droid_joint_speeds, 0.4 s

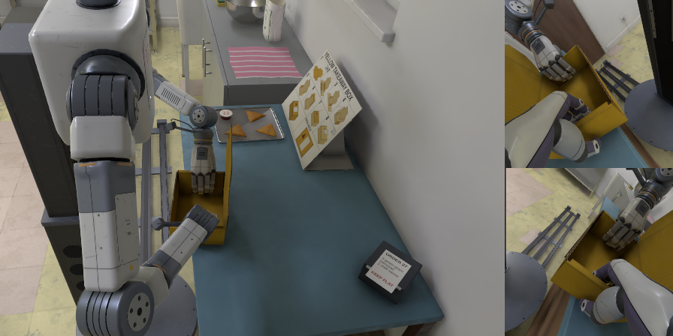R joints -1 46 -59 116 43 -42 -35, 223 -93 819, 0 0 -100, 9 100 0, 4, tips 16 38 123, 23 56 125, 5 57 124, -13 57 121, -27 56 109. L joints -12 40 -36 113 57 -60 -66, 240 125 826, 0 0 -100, 10 99 0, 30, tips 15 -26 124, 21 -71 125, 4 -72 125, -13 -71 122, -28 -90 109. Torso joints 864. Base. Camera 196 -828 1761, 17 73 -67, 99 -15 8

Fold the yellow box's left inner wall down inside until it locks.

[0.00, 0.00, 0.00, 0.00, 0.00, 0.00, 0.00, 1.00, 0.000, 0.000, 0.000, 0.000, 0.000, 0.000, 0.000, 0.000, 0.000, 0.000, 0.000, 0.000, 0.000, 0.000, 0.000, 0.00, 0.02, 0.01, 0.01, 0.02, 0.00, -0.01, 0.90, 0.000, -0.019, -0.004, 0.000, 0.011, -0.002, 0.000, 0.009, 0.000, 0.000, 0.003, 0.000, 0.000, 0.000, 0.000, 0.000, 0.000, 0.000, 0.000]
